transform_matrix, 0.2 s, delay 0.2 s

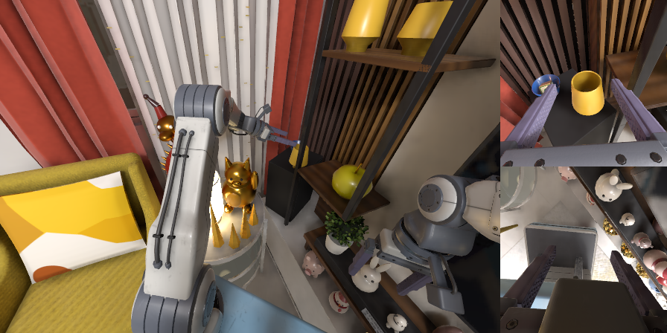R 484 -151 899, 0 0 -100, 0 -100 0, 80. L 894 152 962, 56 -72 -42, -79 -61 0, 80. Camera 239 35 1317, 72 32 -61, 41 -91 0
right matrix: 1.000 0.001 -0.001 0.484 0.001 -1.000 0.000 -0.151 -0.001 0.000 -1.000 0.899; gripper: 0.080
left matrix: 0.256 -0.791 0.556 0.894 -0.332 -0.612 -0.718 0.152 0.908 0.000 -0.419 0.962; gripper: 0.080

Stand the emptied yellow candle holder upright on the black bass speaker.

left matrix: 0.256 -0.793 0.553 0.891 -0.332 -0.610 -0.720 0.156 0.908 0.001 -0.419 0.968
